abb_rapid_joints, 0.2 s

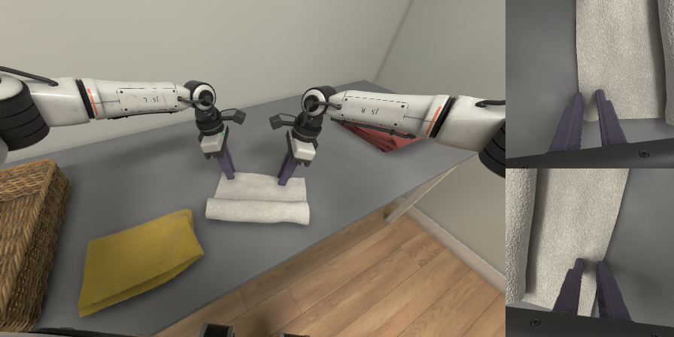R joints 94 18 -105 70 -71 72 -46, 539 -48 798, -5 21 -98, 100 7 -4, 20. L joints 97 27 -110 75 -69 69 -44, 548 120 798, -2 -21 -98, -100 -7 3, 20. Torso joints 265. Base. Head 6 46. Camera 150 8 1236, 69 7 -72, 10 -100 0
T_ROB_R: MoveAbsJ [94.2,17.7,-104.9,69.8,-71.0,71.6,-45.9], vmax, fine, tool0;
T_ROB_R: g_MoveTo 19.6;
T_ROB_L: MoveAbsJ [97.3,27.2,-109.7,74.6,-69.3,68.7,-44.0], vmax, fine, tool0;
T_ROB_L: g_MoveTo 19.5;
Set_torso [265.1];
Set_base [0.0,0.0,0.0];
Set_head [5.6,45.8];

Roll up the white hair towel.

T_ROB_R: MoveAbsJ [94.0,17.9,-105.1,70.4,-71.2,71.2,-45.5], vmax, fine, tool0;
T_ROB_R: g_MoveTo 12.3;
T_ROB_L: MoveAbsJ [97.2,27.3,-109.8,75.0,-69.4,68.5,-43.7], vmax, fine, tool0;
T_ROB_L: g_MoveTo 12.6;
